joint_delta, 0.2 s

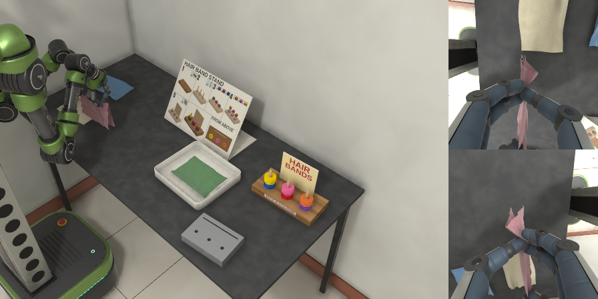R joints -30 2 132 -18 -100 -158, 421 -58 986, -5 0 -100, -100 1 5, 0, tips 0 -5 142, 12 6 145, -12 6 145. L joints -29 2 132 -17 -100 -159, 422 65 987, -5 0 -100, 100 -1 -5, 0, tips 0 5 142, 12 -7 145, -12 -7 144. Torso joints 635. Base. Camera -395 -1520 2214, 53 49 -69, 67 -74 0

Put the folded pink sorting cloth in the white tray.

R504498502503501498500t500511495i500490496m500490496 L497502498497499501500t500489495i500510496m500509496 B500487500
